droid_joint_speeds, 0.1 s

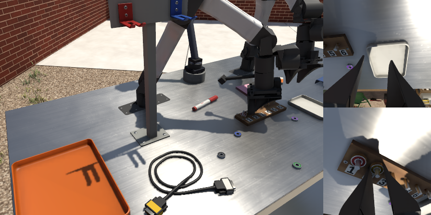R joints 42 26 93 50 91 1, 344 -45 825, 14 11 -98, -66 75 -1, 21. L joints 23 5 107 52 90 -1, 354 178 884, 25 -11 -96, 41 91 0, 42. Camera 765 -709 1276, -70 49 -52, 57 82 0

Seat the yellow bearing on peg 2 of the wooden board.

[0.00, 0.00, 0.00, -0.01, 0.01, 0.00, 0.52, 0.00, 0.00, 0.00, 0.00, 0.00, 0.00, 0.44]
